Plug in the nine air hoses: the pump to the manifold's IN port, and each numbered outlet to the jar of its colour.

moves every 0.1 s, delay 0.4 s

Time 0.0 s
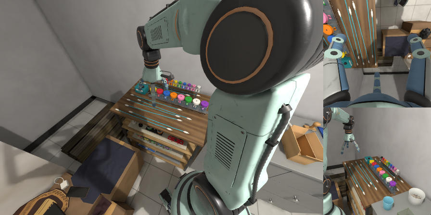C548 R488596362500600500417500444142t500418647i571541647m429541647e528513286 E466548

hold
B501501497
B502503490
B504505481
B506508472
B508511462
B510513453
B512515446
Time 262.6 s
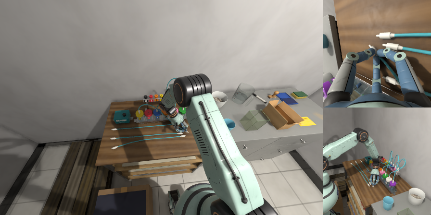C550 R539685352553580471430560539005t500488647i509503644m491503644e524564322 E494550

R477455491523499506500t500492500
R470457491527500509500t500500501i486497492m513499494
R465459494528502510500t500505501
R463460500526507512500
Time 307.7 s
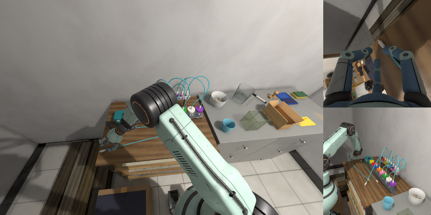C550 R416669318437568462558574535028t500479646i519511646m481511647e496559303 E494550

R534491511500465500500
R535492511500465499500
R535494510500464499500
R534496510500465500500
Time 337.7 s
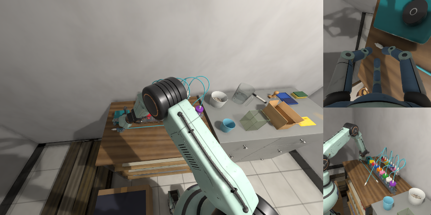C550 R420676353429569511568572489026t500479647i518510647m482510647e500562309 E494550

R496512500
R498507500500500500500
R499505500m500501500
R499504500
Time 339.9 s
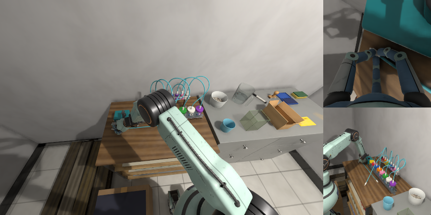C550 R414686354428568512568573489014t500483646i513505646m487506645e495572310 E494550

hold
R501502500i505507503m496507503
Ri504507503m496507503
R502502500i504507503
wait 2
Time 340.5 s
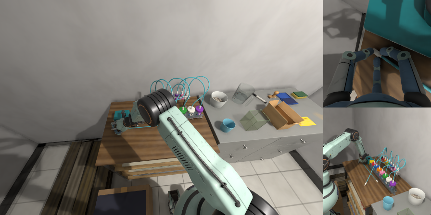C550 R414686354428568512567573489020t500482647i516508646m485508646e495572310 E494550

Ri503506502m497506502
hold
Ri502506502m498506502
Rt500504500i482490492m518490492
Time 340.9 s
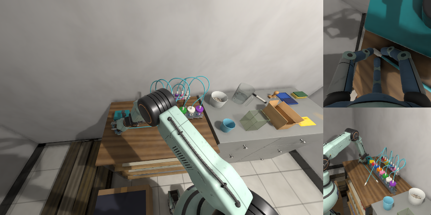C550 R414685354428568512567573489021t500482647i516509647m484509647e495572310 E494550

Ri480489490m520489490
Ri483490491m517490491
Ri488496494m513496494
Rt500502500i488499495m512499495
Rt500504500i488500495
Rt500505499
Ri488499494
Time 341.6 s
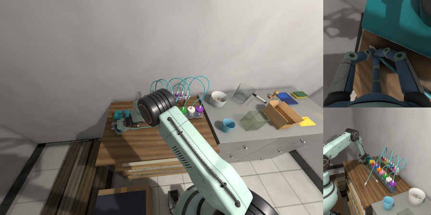C550 R415686354428569512568573489007t500485647i509501644m491501644e495572310 E494550

Rt500503498
hold
hold
hold
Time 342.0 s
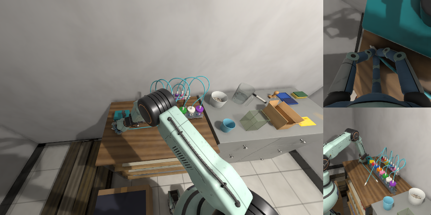C550 R415686354428569512568573489005t500487647i509502645m491503645e495572310 E494550

R502493499
R504486499500500499500
R509478496499500498500t500497501
R513471493499500496500t500495501
R519465488499500493500t500494501
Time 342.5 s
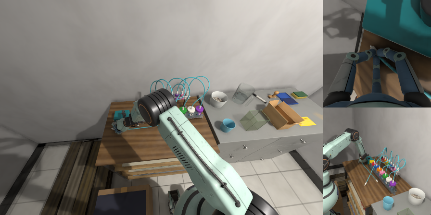C550 R415685354428569512568573489005t500488646i509502644m491503645e496571310 E494550

R525461484498500490500t500497501
R528459481498500489500t500501500
R528460480498499489500t500503499
R527462480497499489500
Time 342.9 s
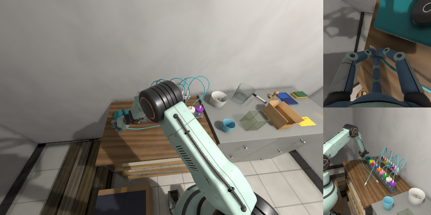C550 R421673351433573511572568488008t500484647i509502644m491502645e500557306 E494550

R526463482497500488500
R527462482498500488500
R529459480498500488500
R531456479497500486500
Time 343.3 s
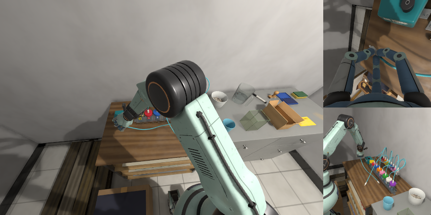C550 R433655342445583509582556486007t500485647i509502644m491502645e509538295 E494550

R533452478497500485500
R534449478497500484500
R533447478497500483500
R531445479497500483500
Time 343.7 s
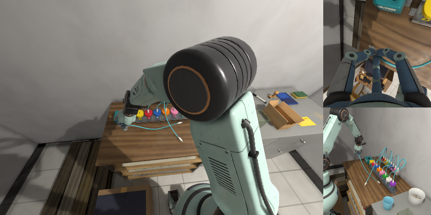C550 R446637334460591506590540485007t500485647i509502644m491502645e519524283 E494550

R530443480497500482500
R528442481496500481500
R526442482496500481500
R524445483496500482500
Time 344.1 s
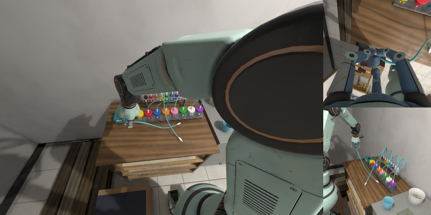C550 R461614324482598503597518484007t500485647i509502645m491502645e530514269 E494550

R523452484497500483500
R520464486497500486500
R517479488497500490500
R514496491498499493500
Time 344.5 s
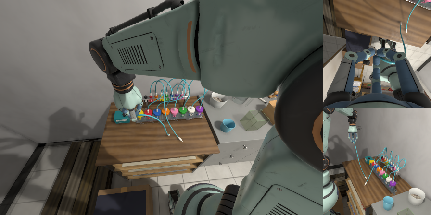C550 R473589316508600499598492483007t500485647i509502645m491502645e535511262 E494550

R510510494499499495500
R505522497500498496500
R500530500500497497500
R495534504500497498500
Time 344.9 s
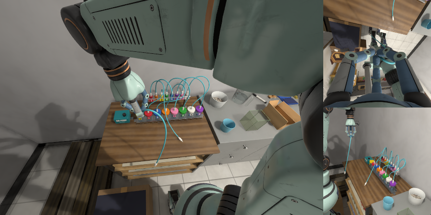C550 R482579311523597496596477484007t500485647i509502645m491502645e536511260 E494550

R492535508501496499500
R487534513501494499500
R482533519501493498500
R476533525501492498500
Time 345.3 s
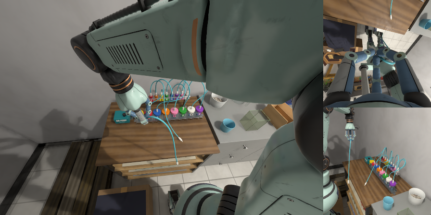C550 R482592311528596497595472488007t500485647i509502645m491502645e534512262 E494550

R472533529502491498500
R469533533502490497500
R467533534502490497500
R466532535502489498500
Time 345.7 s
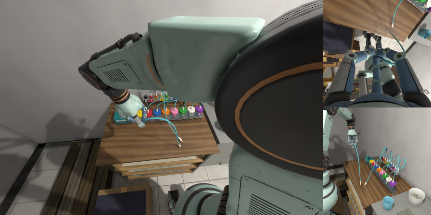C550 R475606319531595501595469497007t500485647i509502644m491502645e522517270 E494550

R466531536503488498500
R466531536503488497500
R466531535503488497500
R466531535503486496500
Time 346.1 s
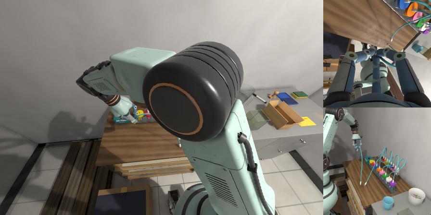C550 R459623335535593509592464513007t500485647i509502644m491502645e505530282 E494550

R465530536503484495500
R466527533504480495500
R468525530505475493500
R471521526505472492500
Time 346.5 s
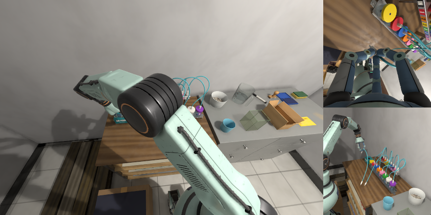C550 R444637351538590519586458530007t500485647i509502645m491502645e490551291 E494550

R474518523505470492500
R480516521505472492500
R485515518505476493500
R491512514504484496500
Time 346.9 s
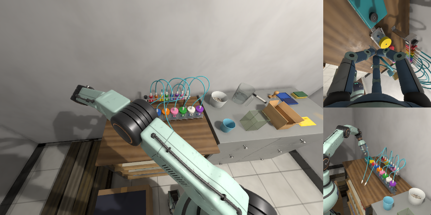C550 R431647364537585538564447556007t500485647i509502644m491502645e479573293 E494550

R496509509502492498500
R499504505501496499500
R500501502
hold
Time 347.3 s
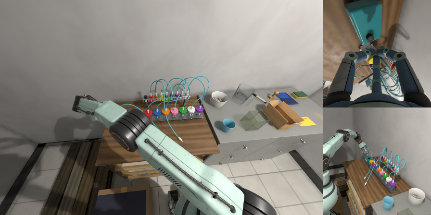C550 R425653371531579553540439568007t500485646i509502644m491502645e476579293 E494550

hold
hold
hold
hold
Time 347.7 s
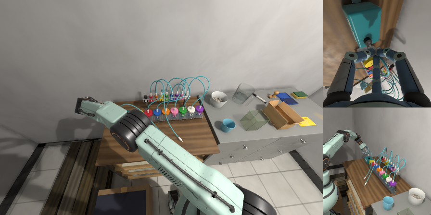C550 R425654372530579554538438569007t500485646i509502644m491502645e476580293 E494550

R501504501502500499500
R502508501505500497500
R503510500506500497500
R503509500505500497500
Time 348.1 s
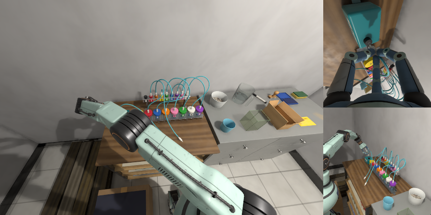C550 R425654372530579554538438569007t500485646i509502644m491502645e476580293 E494550

R503506501503500498500
R502504502
R503503502
R503502501
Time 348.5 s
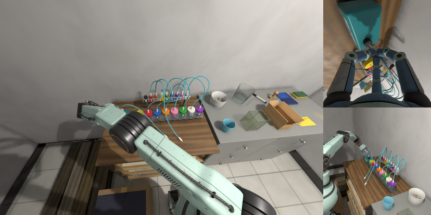C550 R426658373533573560535431563007t500485646i509502644m491502645e475582292 E494550

R502501501
R501502501
R500503500
R500503500
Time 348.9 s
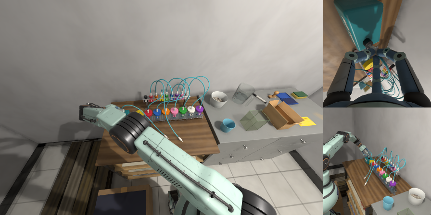C550 R427659373533572561535431563007t500485646i509502644m491502645e475582293 E494550

R500505500
R499506500
hold
hold
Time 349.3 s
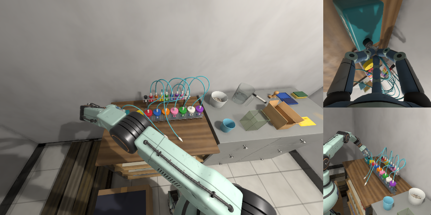C550 R427660374533572561535431563007t500486646i509503645m491503645e475582293 E494550

Rt500501500
hold
hold
R501502500
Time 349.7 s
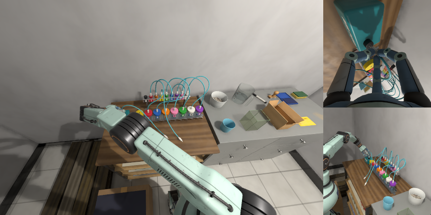C550 R427660374533572561535431563007t500486646i509504645m491504645e475583293 E494550

R501498500
R499494500
R497490499
R497489498
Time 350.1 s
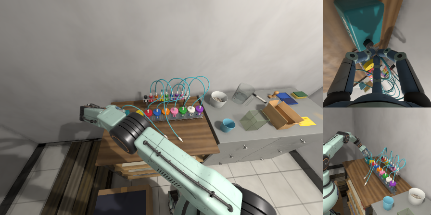C550 R427660373533572561535431563006t500486646i509504645m491504645e475583293 E494550

R497491498
R498495499
hold
hold
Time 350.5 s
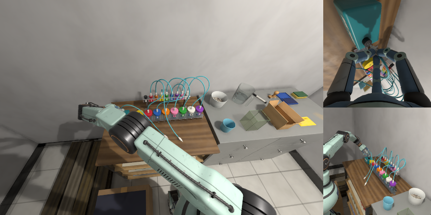C550 R426656373533572561535431563006t500486646i509503645m491503645e475581292 E494550

hold
R500504500500500499500
R500508500501500498500
R500509500
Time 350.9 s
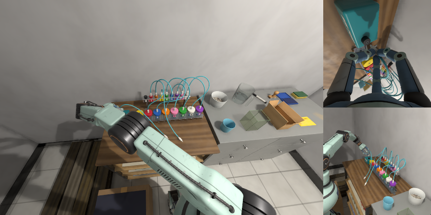C550 R426655373533572561535431563006t500486646i509503645m491503645e475581292 E494550

R500507500500500499500
R502506500500500499500
R502504501
R502502502
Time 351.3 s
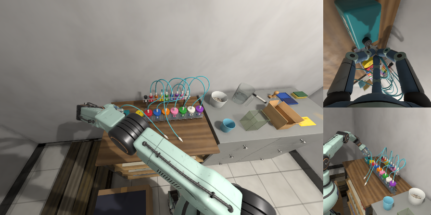C550 R426657373534571561534430563006t500486646i509503645m491503645e475583292 E494550

R502501501
R502501501
R502502501
R501503500
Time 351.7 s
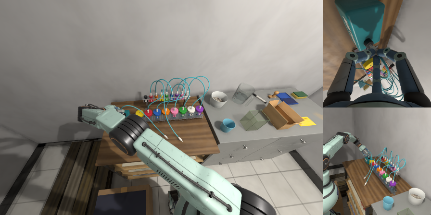C550 R427659373535571561533429563006t500486646i509503645m491503645e474585292 E494550

R500503500
R499505500
R499505500
R500505499
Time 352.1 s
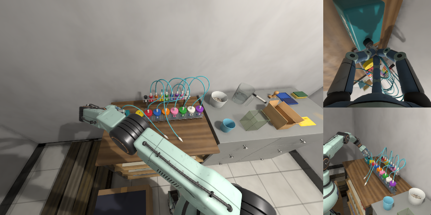C550 R427660373535571561533429562006t500486646i509503645m491503645e475584293 E494550

hold
hold
hold
R500507500
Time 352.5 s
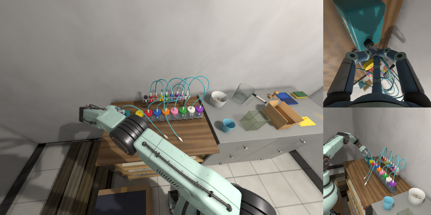C550 R427660373535571562533429562006t500486646i509504645m491504645e474585293 E494550

R500510500
R500512500
R500513499
R500514498
R500514499
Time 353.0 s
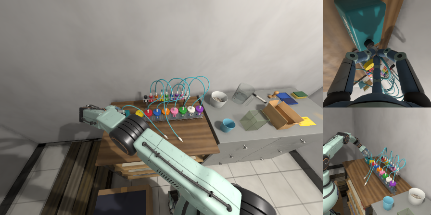C550 R427661373535570562533429562007t500486646i509505645m491505645e474586293 E494550

R500514500
R501513500
R501513499
hold
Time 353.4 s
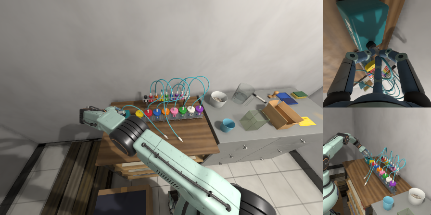C550 R426663373535570562533429562011t500486646i509509645m492510645e473587293 E494550

R501512500
hold
R501511501
R501510501
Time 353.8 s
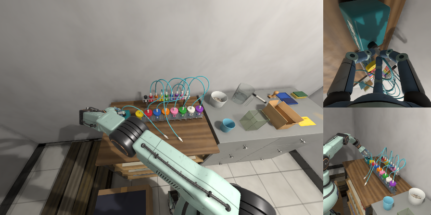C550 R426663372535570562533428561012t500486646i509511645m492511645e473587292 E494550

R502507503
R503502504
R503500504
R503499504
Ri488497494m511496494
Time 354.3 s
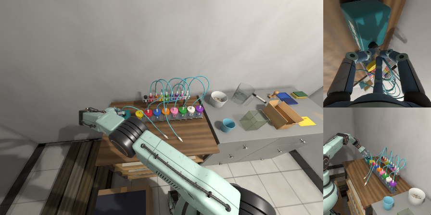C550 R426663372535570562533428561012t500486646i509510645m492510645e473587292 E494550

Rm511498495
R500502500i488499495
hold
hold
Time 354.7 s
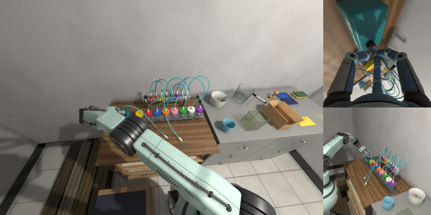C550 R427661373535570562533429562007t500486646i510504645m491504644e474585292 E494550

R501505500
R501507501
R500509500
R500511500
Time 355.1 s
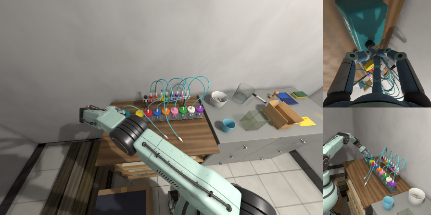C550 R427662373535571562533429562007t500486646i510505645m491505645e474585292 E494550

hold
Ri488494494m511493494
Ri488493494m511492494
hold
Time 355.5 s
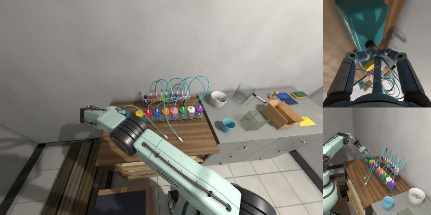C550 R427663373535570562533429562010t500486646i509509645m491509645e474587293 E494550

hold
hold
R501508499
R500509498
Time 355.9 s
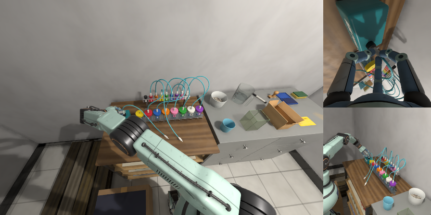C550 R426663373535570562533429562011t500486646i509509645m491509645e474587293 E494550

R500511499
R501513499
R500514499
R500514499
